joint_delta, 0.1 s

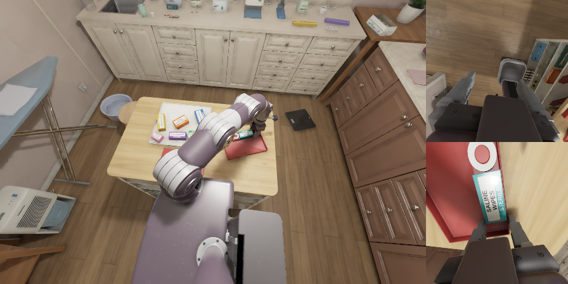R joints 125 82 10 46 1 42 -148, -240 -622 37, 1 -1 -100, 37 -93 1, 51. L joints 18 23 21 108 0 29 -18, 398 299 244, 0 0 -100, 0 -100 0, 94. Torso joints 878. Base. Head -83 62. Camera -53 -66 885, 6 -47 -88, -99 -12 0

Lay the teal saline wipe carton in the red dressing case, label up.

R500500501501500499500507 B500500500
